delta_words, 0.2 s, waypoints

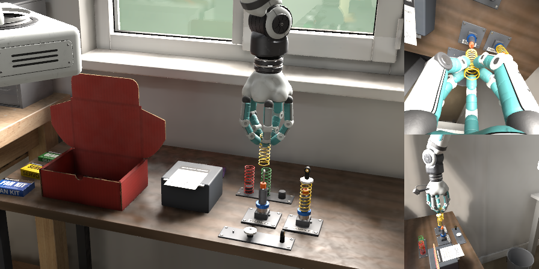R 142 460 1191, 1 100 -1, 56 -1 -83, 20, tips 0 -18 147, 17 -5 146, 11 15 147, -11 15 147, -17 -6 147. Base. Camera 661, 0 36 93, 100 -1 0

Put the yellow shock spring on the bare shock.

R left 1 down 16 close 15t500506497i491503495m494492495r507493495l508503496
